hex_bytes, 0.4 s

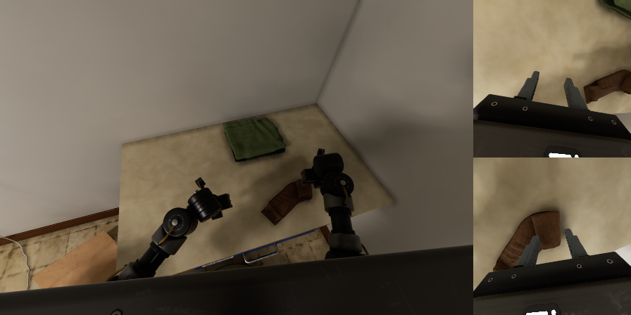R 316 744 386, 8 98 18, 100 -8 2, 50. L -63 718 277, 13 93 35, 95 -21 22, 51. Base. Head -5 55. Camera 1629, 0 82 57, 100 0 0

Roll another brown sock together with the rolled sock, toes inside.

80F8AE82A9997A48628AD7FD8038008008008008A7800800800800800
